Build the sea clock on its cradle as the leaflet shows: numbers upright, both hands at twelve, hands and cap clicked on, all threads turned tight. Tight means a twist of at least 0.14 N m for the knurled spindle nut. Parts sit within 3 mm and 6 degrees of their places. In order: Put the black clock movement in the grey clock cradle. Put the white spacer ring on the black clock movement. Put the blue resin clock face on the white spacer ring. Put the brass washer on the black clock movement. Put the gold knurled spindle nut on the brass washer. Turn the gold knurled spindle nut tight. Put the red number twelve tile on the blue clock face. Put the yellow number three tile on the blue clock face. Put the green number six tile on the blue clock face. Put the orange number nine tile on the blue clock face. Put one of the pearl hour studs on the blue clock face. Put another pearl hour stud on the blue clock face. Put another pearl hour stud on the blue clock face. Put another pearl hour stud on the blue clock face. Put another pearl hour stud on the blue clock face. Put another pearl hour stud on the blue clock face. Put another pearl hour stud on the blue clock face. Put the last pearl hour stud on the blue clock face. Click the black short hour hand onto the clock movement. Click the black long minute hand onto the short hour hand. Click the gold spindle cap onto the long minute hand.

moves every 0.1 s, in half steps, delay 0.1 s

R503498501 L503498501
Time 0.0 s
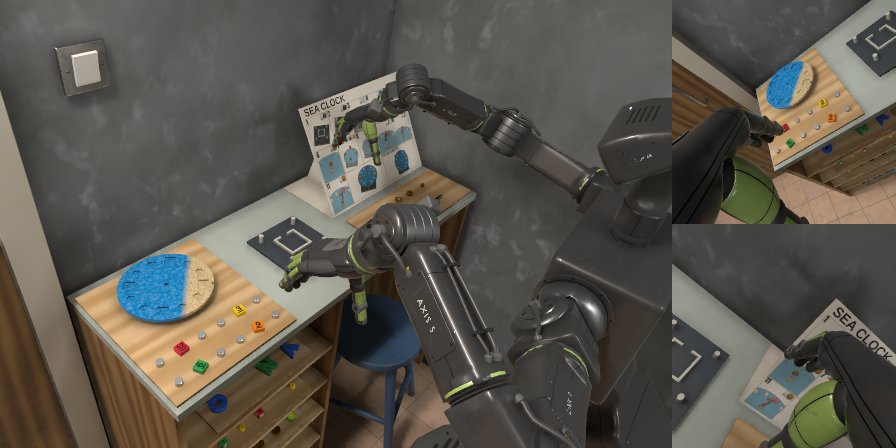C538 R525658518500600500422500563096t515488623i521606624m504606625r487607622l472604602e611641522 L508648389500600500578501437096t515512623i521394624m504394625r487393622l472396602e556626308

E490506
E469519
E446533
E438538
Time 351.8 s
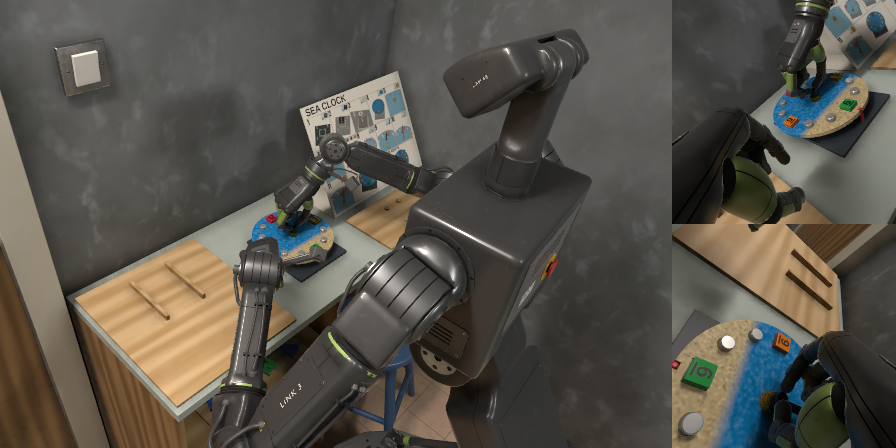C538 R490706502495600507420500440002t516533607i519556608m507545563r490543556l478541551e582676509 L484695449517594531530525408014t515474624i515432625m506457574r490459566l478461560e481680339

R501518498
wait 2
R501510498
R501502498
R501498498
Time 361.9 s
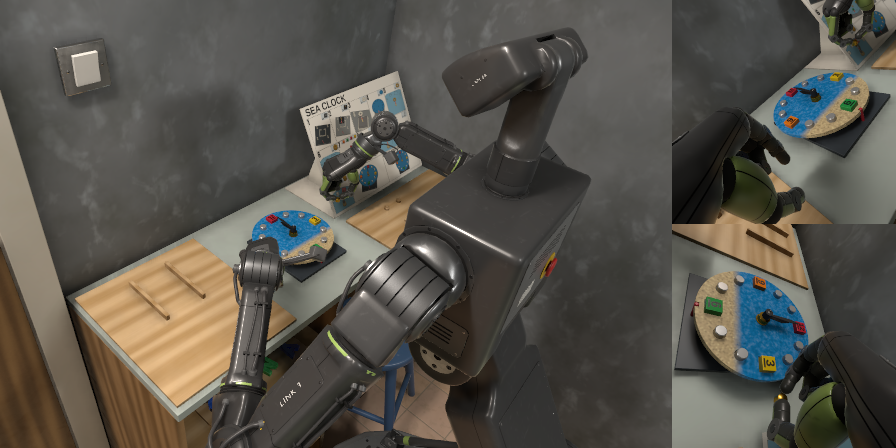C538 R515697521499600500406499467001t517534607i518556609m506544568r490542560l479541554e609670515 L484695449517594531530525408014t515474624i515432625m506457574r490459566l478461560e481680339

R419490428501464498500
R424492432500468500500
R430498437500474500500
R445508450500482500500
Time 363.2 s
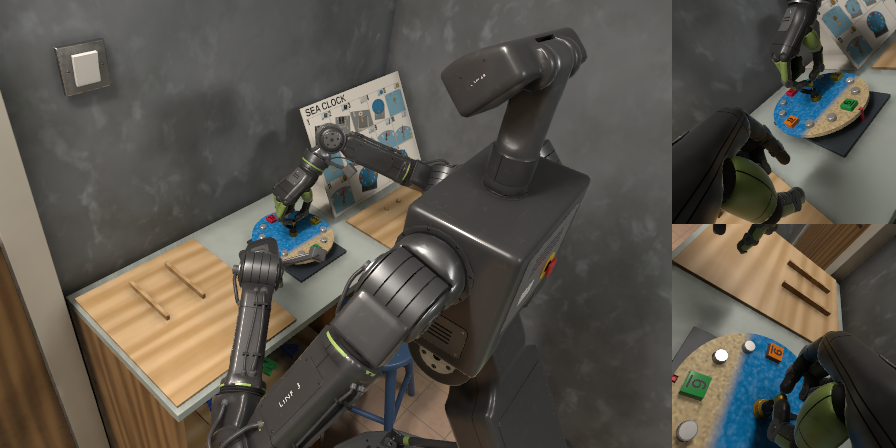C538 R490701501500600500420500440001t517534607i518556609m506544568r490542560l479541554e579673511 L484695449517594531530525408014t515474624i515432625m506457574r490459566l478461560e481680339

R504506501
R503506500
R501508498
R501506498
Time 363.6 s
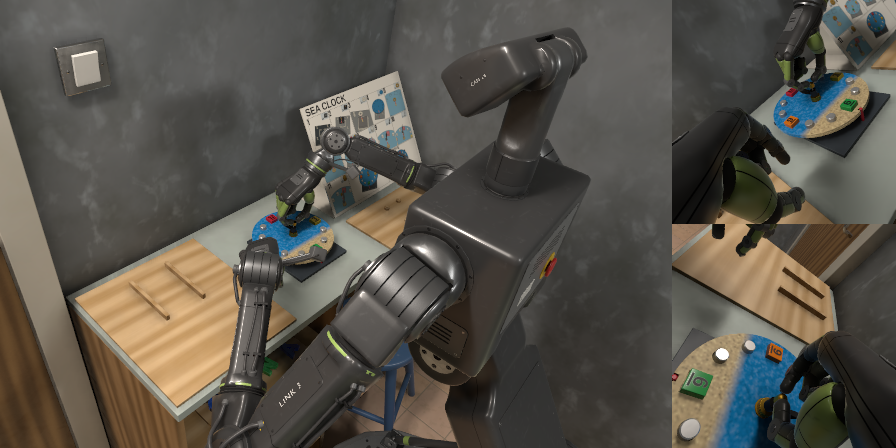C538 R491702501495600495421493440001t517534607i518556609m506544568r490542560l479541554e582674510 L484695449517594531530525408014t515474624i515432625m506457574r490459566l478461560e481680339

hold
hold
hold
hold
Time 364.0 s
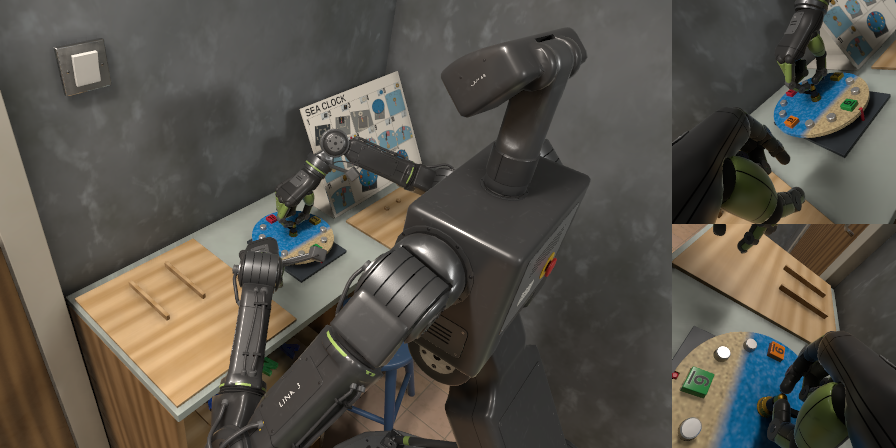C538 R491703501495600495421493440001t517534607i518556609m506544568r490542560l479541554e582675510 L484695449517594531530525408014t515474624i515432625m506457574r490459566l478461560e481680339

R503498500
hold
Rt500503499i501495497
R504498501
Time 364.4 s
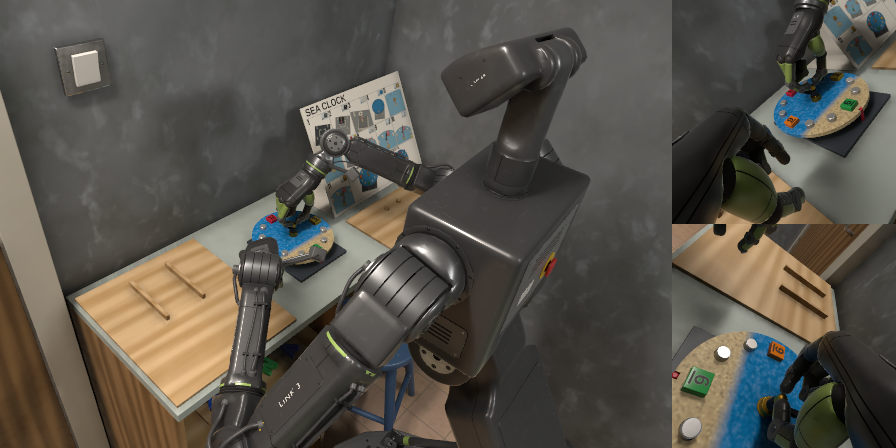C538 R491703501495600495421493440001t517534607i518556609m506544568r490542560l479541554e582675510 L484695449517594531530525408014t515474624i515432625m506457574r490459566l478461560e481680339

hold
hold
hold
R503500500t500505497i501493496
R503502500t501509495i502490494m500500498l500500499
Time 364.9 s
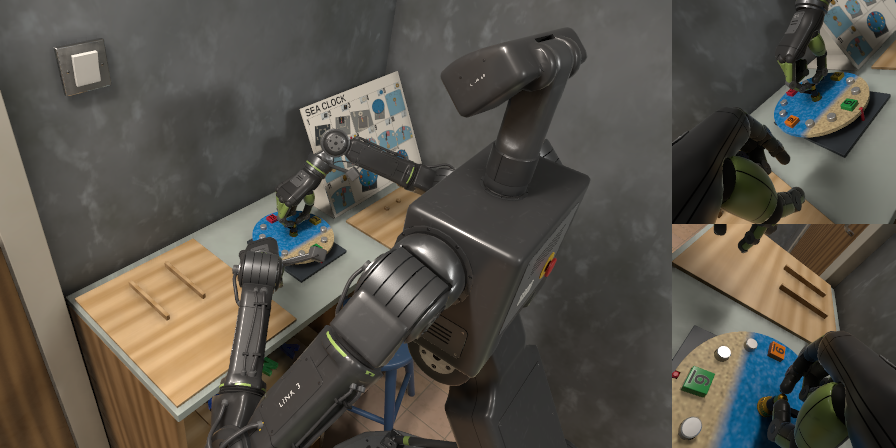C538 R491703501495600495421493440001t517534607i519555609m506544568r490542560l479541554e582675510 L484695449517594531530525408014t515474624i515432625m506457574r490459566l478461560e481680339

R503504500t501510494i502489493m500500497r499501498l500500498
R504506501t501510495
R503508500m500501498r500501497l500501498
R504510498i497490494m500501498
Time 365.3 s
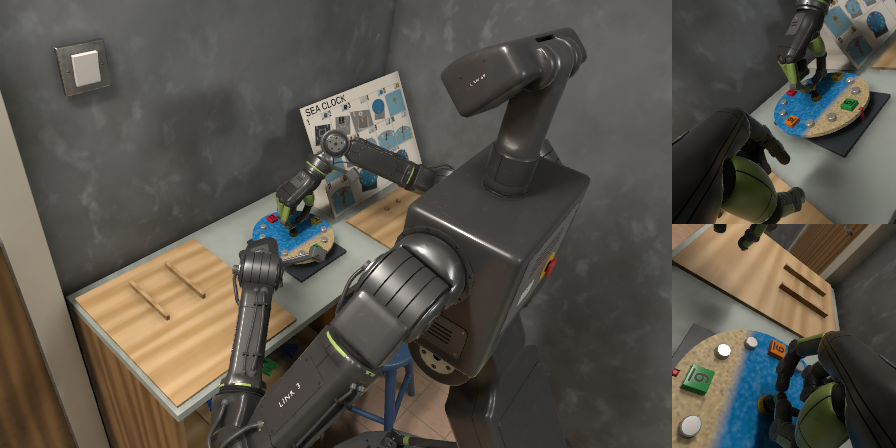C538 R491704502495600495421493440000t515535606i525554608m506544565r490543558l478541552e582675510 L484695449517594531530525408014t515474624i515432625m506457574r490459566l478461560e481680339

R504512498i496491495
R504512498
R504512498t504509496i496491494
hold
